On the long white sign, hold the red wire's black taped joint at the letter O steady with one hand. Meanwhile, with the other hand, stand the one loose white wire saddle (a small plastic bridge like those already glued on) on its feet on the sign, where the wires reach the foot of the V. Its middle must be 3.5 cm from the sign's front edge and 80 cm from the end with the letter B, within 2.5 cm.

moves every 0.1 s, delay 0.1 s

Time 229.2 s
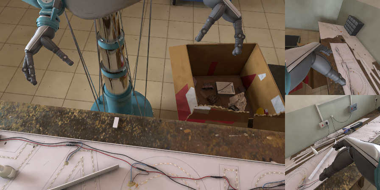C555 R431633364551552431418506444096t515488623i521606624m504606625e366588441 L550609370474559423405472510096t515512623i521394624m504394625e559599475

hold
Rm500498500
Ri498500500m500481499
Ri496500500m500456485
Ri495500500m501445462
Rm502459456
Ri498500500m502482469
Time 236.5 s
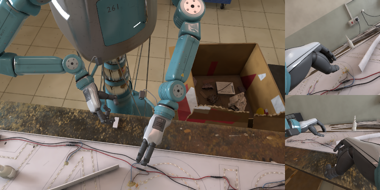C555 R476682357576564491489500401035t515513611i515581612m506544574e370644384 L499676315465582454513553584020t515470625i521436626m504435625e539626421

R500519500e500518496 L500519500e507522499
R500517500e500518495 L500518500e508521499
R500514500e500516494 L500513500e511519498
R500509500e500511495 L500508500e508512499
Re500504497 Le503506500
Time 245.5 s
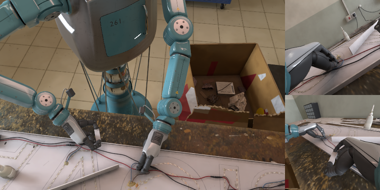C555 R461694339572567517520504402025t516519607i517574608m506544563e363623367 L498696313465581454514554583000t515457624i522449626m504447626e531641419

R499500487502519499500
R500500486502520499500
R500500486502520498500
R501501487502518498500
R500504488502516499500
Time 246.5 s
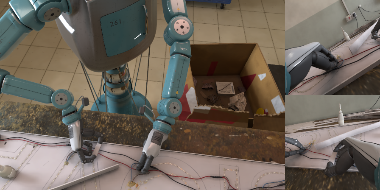C555 R462698327575564483470510405025t516519607i517574608m506544563e367642375 L498696313465581454514554583000t515457624i522449626m504447626e531641419

hold
hold
R500502499
Rt500504499i500496499m500501499
Rt500502500i500499500m500501500
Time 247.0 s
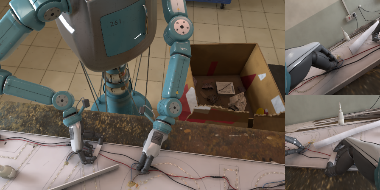C555 R462699327575564482470509405025t516519607i517574607m506544563e367644376 L498696313465581453514554583000t515457624i522449626m504447626e531641419

R500500499t500499500i500501500m500499500
R500499499i500502500m500499501
R500498499t499498500
R500497500t499497501i500502500
R500495500t499494506i499506506m500500501
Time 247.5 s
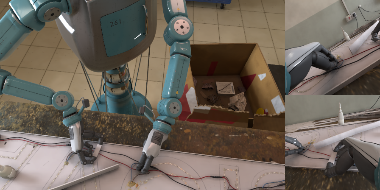C555 R462699327575564483470510405029t516516607i517577607m506544564e367643375 L498696313465581453514554583000t515457624i522449626m504447626e531641419

R500490500t500491512i499511514m500500506
R499482502t500489515i499511516m500499507e497477484
R496472509m500500506e494459475
R494465514m500500505e496450473
R494469515t500500501e498455479
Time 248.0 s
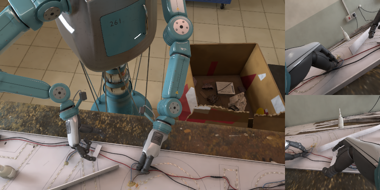C555 R460687331575564482470509405048t516504624i515590625m506543572e366628366 L498696313465581454514554583000t515457624i522449626m504447626e531641419

R496477512
R498489507m500500501
R499497502t500499500 Lt500496499i499504499m500502499
L500498500t500499500i500501500m500501500
R500500499 L501492501t500501500i500499500m500499500
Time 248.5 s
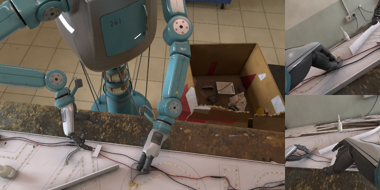C555 R459681334575564483470510405047t515504624i515590625m506543574e366619363 L498695313465581454514553583000t515458624i521448626m504447626e531641419

L502483504t500501500
L504476509t500505500i500494500m500495500
L508473517t500511500i500490499m500490500
L510474522t500516500i500484500m500486500
L509479520i500487500m500488500
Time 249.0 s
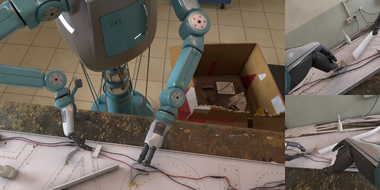C555 R459681334575564483470510405047t515504624i515590625m506543574e366619363 L500685318465581454513553584010t515465624i522441625m504440625e546639423

L505486515t500508500
L502493508
hold
hold
hold
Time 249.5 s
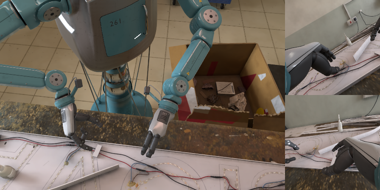C555 R459681334575564483470510405047t515504624i515590625m506543574e366619363 L503680324465581454513553583031t515476624i522430626m504430626e556637428

hold
hold
hold
hold
hold
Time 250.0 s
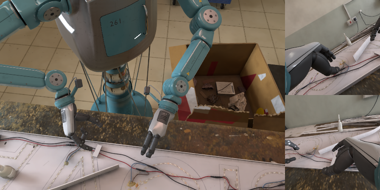C555 R459681334575564483470510405047t515504624i515590625m506543574e366619363 L502680324465581454514553583031t515476624i522430626m504430626e556637428

hold
hold
hold
hold
hold
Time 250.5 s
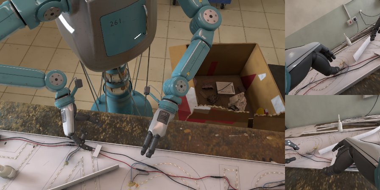C555 R459681334575564483470510405047t515504624i515590625m506543574e366619363 L502680324465581454514553583031t515476624i522430626m504430626e556637428

done
